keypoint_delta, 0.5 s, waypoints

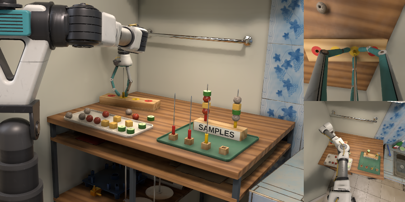R -133 441 1792, 0 100 0, -58 0 81, 31, tips 0 -22 200, 19 11 200, -19 11 199. Base. Camera 501, 1 26 97, 100 -2 0

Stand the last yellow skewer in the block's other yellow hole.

R504357495t500500500i500500500m500500500 B500500500
